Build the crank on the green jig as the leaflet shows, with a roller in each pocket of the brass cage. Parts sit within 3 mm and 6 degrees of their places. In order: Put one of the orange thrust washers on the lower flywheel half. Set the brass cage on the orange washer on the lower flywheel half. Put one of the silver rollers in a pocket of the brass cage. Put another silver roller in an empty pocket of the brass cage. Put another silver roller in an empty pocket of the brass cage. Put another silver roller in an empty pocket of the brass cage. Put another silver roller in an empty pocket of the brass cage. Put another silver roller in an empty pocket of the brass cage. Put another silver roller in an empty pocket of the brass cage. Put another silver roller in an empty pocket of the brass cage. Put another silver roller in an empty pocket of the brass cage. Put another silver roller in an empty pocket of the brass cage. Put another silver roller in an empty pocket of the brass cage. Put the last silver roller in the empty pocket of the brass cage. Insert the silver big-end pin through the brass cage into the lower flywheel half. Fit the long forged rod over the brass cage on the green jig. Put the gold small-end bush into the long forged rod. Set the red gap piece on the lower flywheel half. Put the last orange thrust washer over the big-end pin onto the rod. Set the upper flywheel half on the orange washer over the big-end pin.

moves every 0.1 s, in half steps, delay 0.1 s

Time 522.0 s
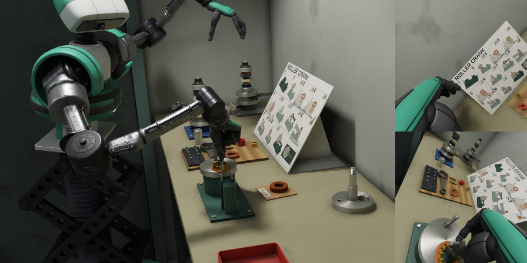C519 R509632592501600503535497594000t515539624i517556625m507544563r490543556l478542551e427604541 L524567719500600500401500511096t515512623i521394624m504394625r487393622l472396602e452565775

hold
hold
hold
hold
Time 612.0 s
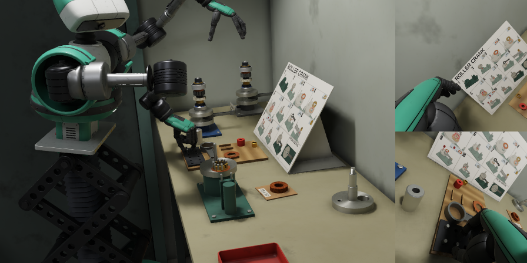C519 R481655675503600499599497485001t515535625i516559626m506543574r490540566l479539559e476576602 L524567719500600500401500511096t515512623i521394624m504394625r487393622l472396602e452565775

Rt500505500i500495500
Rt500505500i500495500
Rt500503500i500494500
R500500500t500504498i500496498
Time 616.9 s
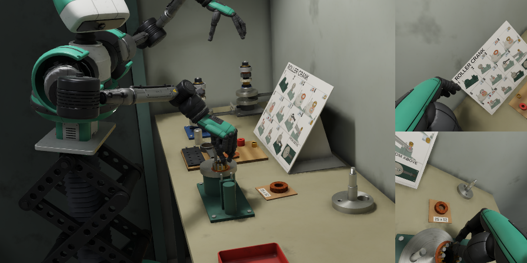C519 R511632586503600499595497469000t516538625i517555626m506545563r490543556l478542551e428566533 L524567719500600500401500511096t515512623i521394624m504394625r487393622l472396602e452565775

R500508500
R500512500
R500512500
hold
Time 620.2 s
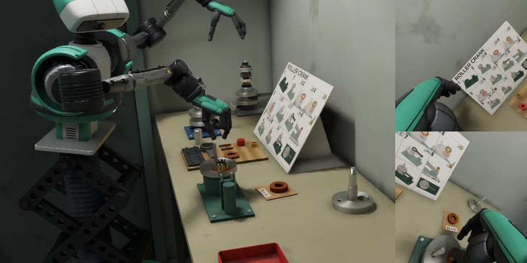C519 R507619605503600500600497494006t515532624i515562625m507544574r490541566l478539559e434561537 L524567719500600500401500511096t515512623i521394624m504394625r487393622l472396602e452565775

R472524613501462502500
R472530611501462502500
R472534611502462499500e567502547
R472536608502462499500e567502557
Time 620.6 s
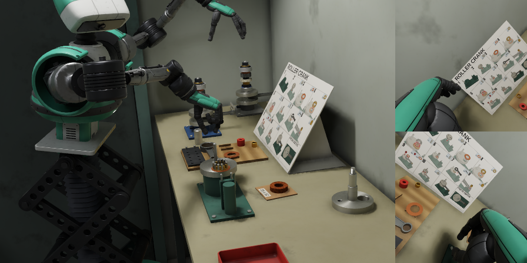C519 R501624628503600500598497520007t515531624i515562625m507544574r490541566l478539559e448560545 L524567719500600500401500511096t515512623i521394624m504394625r487393622l472396602e452565775

R474540607503464500500e566508558
R473544605501464502500e565518564
R473548605500462500500e562524566
R477548604502462499500e557524573
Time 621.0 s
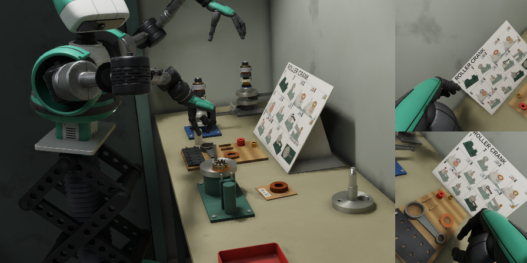C519 R496632650502600501589498545007t515531624i515562625m507544574r490541566l478539559e461563558 L524567720500600500401500511096t515512623i521394624m504394625r487393622l472396602e452565775

R476552602502462499500e552528576
R474554599502464499500e546534578
R477554591502466499500e538536574
R481552583503470500500e529534569
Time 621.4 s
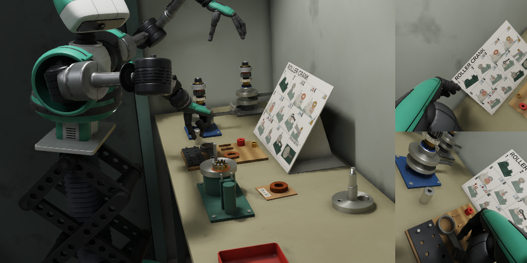C519 R491643671502600501575497567007t515531624i515562625m507544574r490541566l478539559e471569574 L524567720500600500401500511096t515512623i521394624m504394625r487393622l472396602e452565775

R487546561501478502500e519532554
R491534540e511528537
R496522518502498499500e505520516
hold
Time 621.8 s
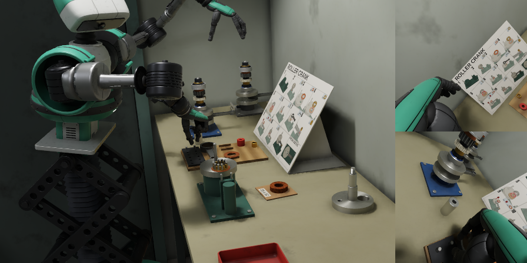C519 R488651682501600502565498576007t515531624i515562625m507544574r490541566l478539559e474574583 L524567720500600500401500511096t515512623i521394624m504394625r487393622l472396602e452565775

hold
hold
hold
hold
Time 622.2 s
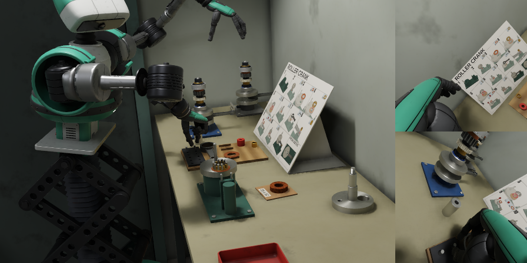C519 R488652683502600503566497575007t515531624i515562625m507544574r490541566l478539559e474574582 L524567719500600500401500511096t515512623i521394624m504394625r487393622l472396602e452565775

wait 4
R500502500
R501506502
R501510502
R501512502
R500512500
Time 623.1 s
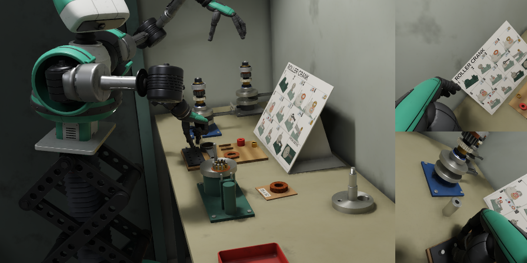C519 R488653683502600503566497575007t515531624i515562625m507544574r490541566l478539559e474575583 L524567720500600500401500511096t515512623i521394624m504394625r487393622l472396602e452565775

R500512500
R500512500
R500510500
R500500500
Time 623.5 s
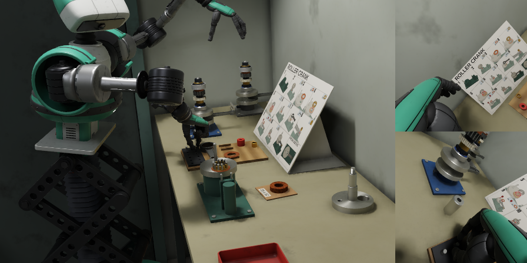C519 R488655683502600503566497575007t515531624i515562625m507544574r490541566l478539559e474577583 L524567719500600500401500511096t515512623i521394624m504394625r487393622l472396602e452565775

Rt501501501
hold
hold
R499500498
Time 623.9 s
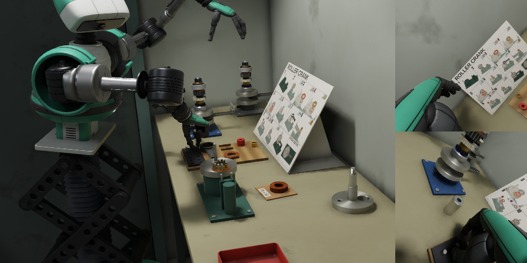C519 R488655683502600502566497575006t515532625i515562625m507544574r490541566l478539559e474577583 L524567719500600500401500511096t515512623i521394624m504394625r487393622l472396602e452565775

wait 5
Rt500504499i500498500
Rt500506500i500496501
hold
Rt500504500i501495500
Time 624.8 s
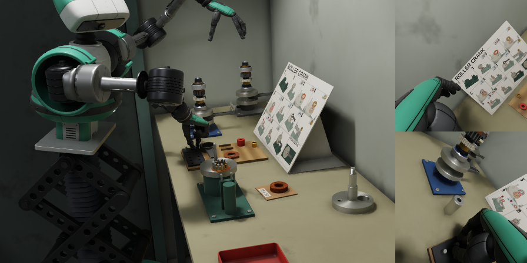C519 R488655683502600503566497575002t515535625i515560626m507544574r490541566l478539559e474577583 L524567719500600500401500511096t515512623i521394624m504394625r487393622l472396602e452565775

Rt500506500i501493500
Rt500506499i501493499
Rt500504498i500496498
Rt501508496i501492496m500500498r500500498l501501498
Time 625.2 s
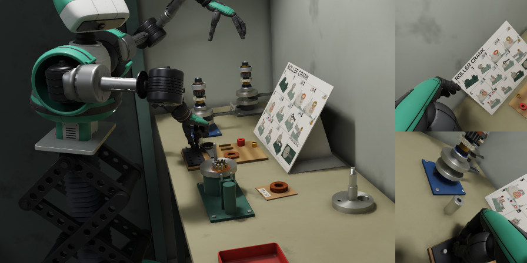C519 R488655683502600503566497575000t515538625i516555627m507544574r490541566l478539559e474577583 L524567719500600500401500511096t515512623i521394624m504394625r487393622l472396602e452565775

R499500498t501511496i501492496m500500497r500500497
R499496498l501501497
R500490500t501507498i501494498m500500497r500500497
R500486500t501505499i501495499m500500497r500500497l500500498
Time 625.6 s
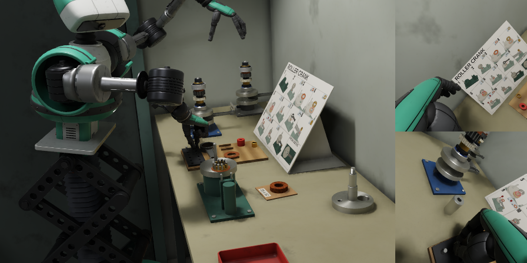C519 R488655683502600503566497575000t515539624i516556626m507544571r490541563l479540557e474576583 L524567719500600500401500511096t515512623i521394624m504394625r487393622l472396602e452565775

R500482497m500500497l500500498
R497476487500504500500r500501498
R494470477500510500500
R493470465500524500500
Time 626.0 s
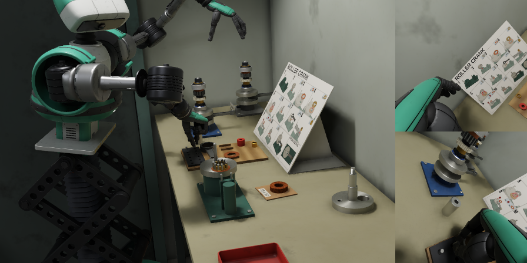C519 R488651681502600503567497574000t515538625i516556626m507544568r490541560l479540555e473574580 L524567720500600500401500511096t515512623i521394624m504394625r487393622l472396602e452565775

R491474459498536501500e493492478
R491476456498542501500e494494482
R491478456499542498500e495496484
R493480455499542498500t501507498i501493498m500500499l500501499e495498487
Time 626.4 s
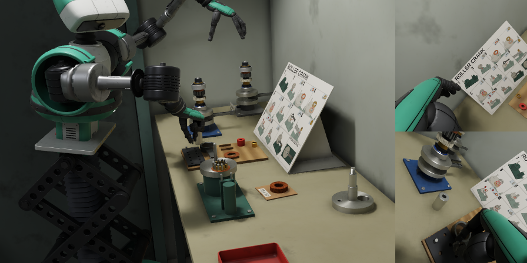C519 R486645673502600502583497556000t515538625i516556626m507544568r490541560l479540555e472573575 L524567719500600500401500511096t515512623i521394624m504394625r487393622l472396602e452565775

R494480454498542501500t501508497i501492497r499500499
R497480454498542501500t501509497i501491497m500500498r499501498l500501498
R496482455498540501500t502510497m500500497
R496482455500542500500r500501498l500501498
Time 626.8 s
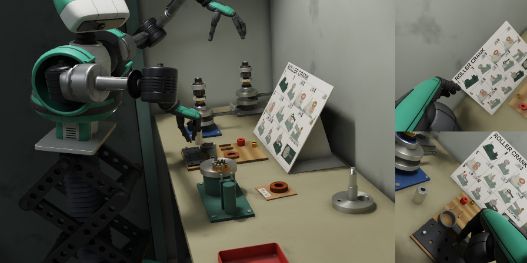C519 R485641664503600501595497530000t515538624i516556626m507544566r490542559l478541553e470573572 L524567719500600500401500511096t515512623i521394624m504394625r487393622l472396602e452565775

R497482454500542500500i502491497m500501497r500501498e495498491
R499482453497542500500e498494494
R499482453497542500500e498494494
R500484454498542501500e497498492
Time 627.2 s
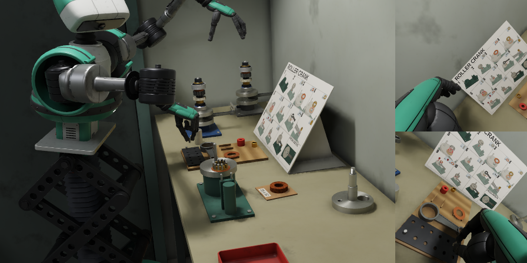C519 R485638654503600500600497501000t515539624i517556626m507545563r490543557l478542552e469572570 L524567719500600500401500511096t515512623i521394624m504394625r487393622l472396602e452565775

R503484455500542500500
R504484454498540501500
R504484454497540500500
R504484454497542500500e497490492
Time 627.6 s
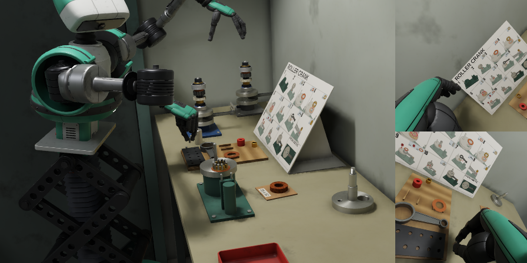C519 R485634645502600500596498472000t515539624i517556626m507545563r490543557l478542551e468573568 L524567719500600500401500511096t515512623i521394624m504394625r487393622l472396602e452565775

R504484454500542500500e496466495
R507484454500542500500e496448498
R509484450498540501500t501508498e491442489
R514480436498532501500t501509497i501490496e476448473
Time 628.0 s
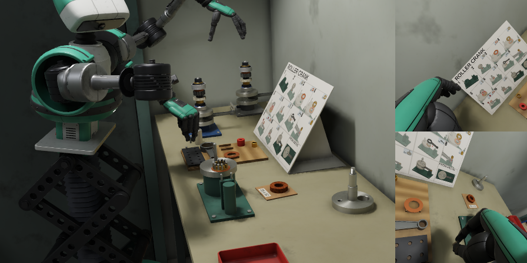C519 R486631635503600499584497445000t515539624i517556626m507545563r490543557l478542551e467564566 L524567720500600500401500511096t515512623i521394624m504394625r487393622l472396602e452565775

R518478420498522501500t501508498i500491497e457464442
R526474403t501507498i500493498m500500501e436482418
R534474395t501505499i500495499m500499502r500499501l501499501e419490406
R542478391t501505498i501495498m500499503r500499502l501499502e412496414
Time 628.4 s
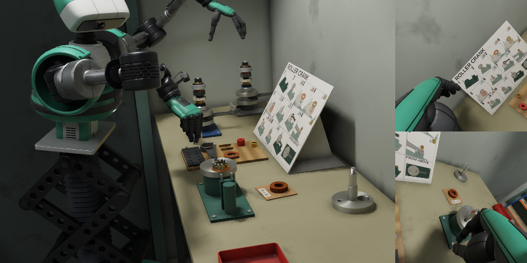C519 R491627618502600498576497435000t515538625i516556626m507545563r490543557l478542551e455559551 L524567720500600500401500511096t515512623i521394624m504394625r487393622l472396602e452565775

R546484393i501494498m500499503r500499503e414506425
R551494402t501507498i501493498
R545510414i501493498
R536518439t501508497i501492497m500500499r500500499
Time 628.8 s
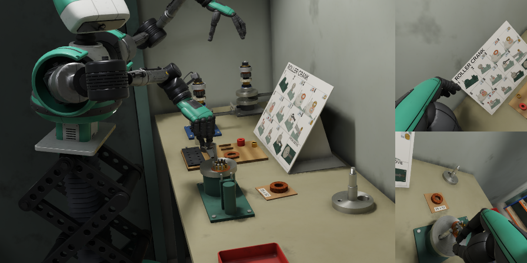C519 R500625597501600498576498435000t515538625i516556626m507544567r490542559l479541553e440562539 L524567719500600500401500511096t515512623i521394624m504394625r487393622l472396602e452566775

R520528464t501509497i502491497m500501498r500501498l500500499
R509520488t501510497l500501498
R502508499t501507498i501493498
Rt500505499i500495498m500499501l501500500
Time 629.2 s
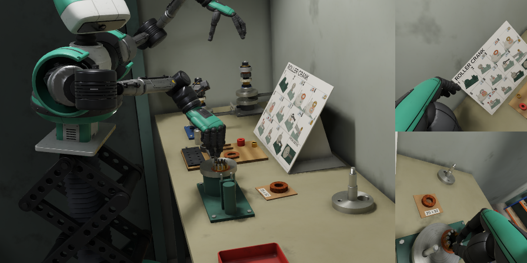C519 R504629590502600498576497435000t515539624i517556626m507545565r490542558l478541552e438564538 L524567719500600500401500511096t515512623i521394624m504394625r487393622l472396602e452565775

Rm500499502r500499501l501499502
Rr500499502
Rt501505498m500500502r500499502
R500500500
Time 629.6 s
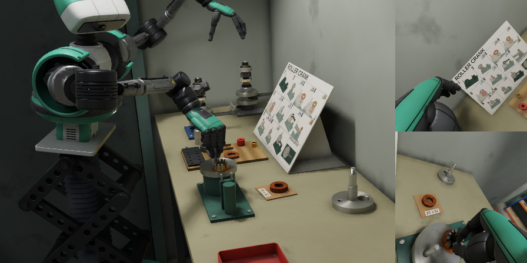C519 R504629591502600498576497435000t515538625i516556626m507544567r490542559l479541554e438564538 L524567719500600500401500511096t515512623i521394624m504394625r487393622l472396602e452565775

hold
hold
hold
R498500501
R497500502
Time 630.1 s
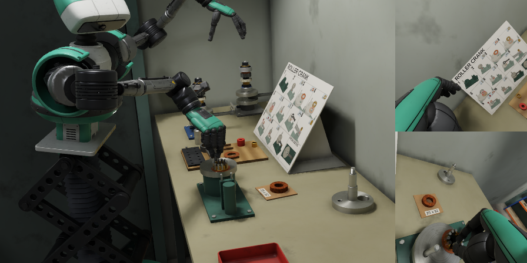C519 R504629591502600498576497435000t515538624i516556626m507544568r490541560l479540554e438564538 L524567719500600500401500511096t515512623i521394624m504394625r487393622l472396602e452565775

R495504504
R497508502
R498512501
R500512500
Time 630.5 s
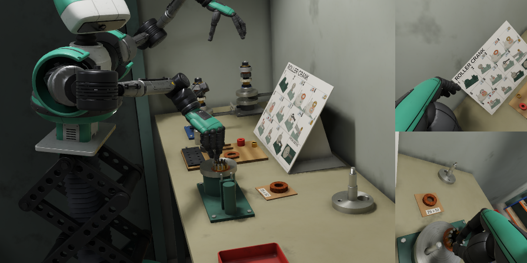C519 R503631591502600498576497435000t515538624i516556626m507544568r490541560l479540554e438564538 L524567719500600500401500511096t515512623i521394624m504394625r487393622l472396602e452565775

R500508500
R500504500
R500504500
R500508500
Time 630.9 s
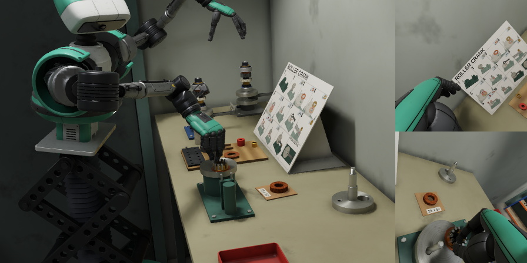C519 R503632591502600498576497435000t515538624i516556626m507544568r490541560l479540554e438565538 L524567719500600500401500511096t515512623i521394624m504394625r487393622l472396602e452565775

R500512500
R500512500
R500508500502500499500
hold
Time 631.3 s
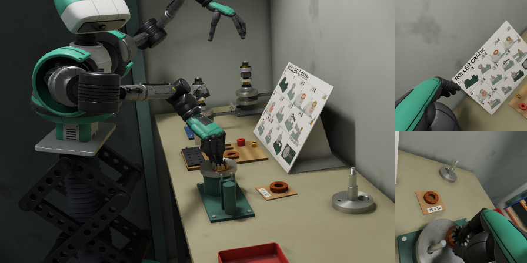C519 R503634591502600498576497435000t515538624i516556626m507544568r490541560l479540554e439566538 L524567719500600500401500511096t515512623i521394624m504394625r487393622l472396602e452565775

R500500500500500500500
hold
hold
hold
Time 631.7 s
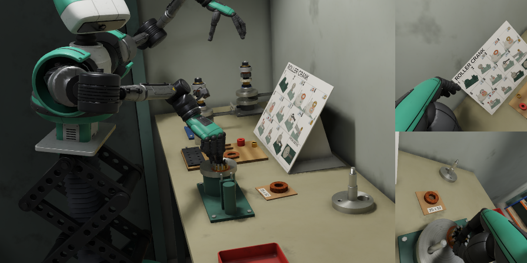C519 R503634591502600498576497435000t515538624i516556626m507544568r490541560l479540554e439566538 L524567719500600500401500511096t515512623i521394624m504394625r487393622l472396602e452565775

hold
hold
Rt500505499r500500501l500500501
Rt500502500i500498500
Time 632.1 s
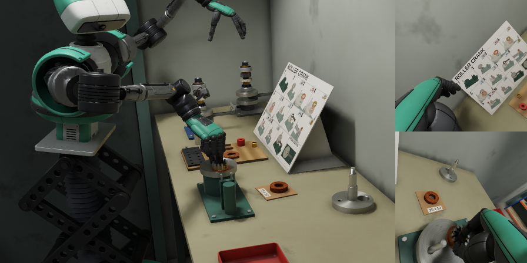C519 R503634591502600498576497435000t515538624i516556626m507544568r490541560l479540554e439566538 L524567719500600500401500511096t515512623i521394624m504394625r487393622l472396602e452565775

R497498500t500499500i500501500r500500499l500500499
Rr500500499l500500499
Rt500498500i500502500
R500500500t500498500i500502500
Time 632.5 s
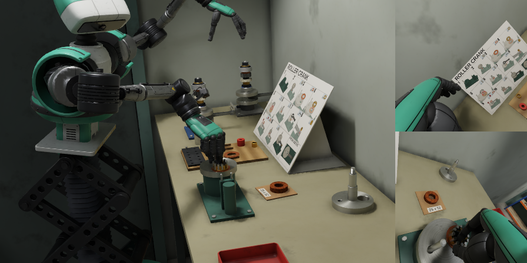C519 R503634591502600498576497435000t515536625i516557626m507544568r490541559l478540554e439566538 L524567719500600500401500511096t515512623i521394624m504394625r487393622l472396602e452565775

Rt500496500i499504500
Ri499504500m500500502r500500502l501499502
Rt500497500m500499504r500498503l501499504
Rr500498504
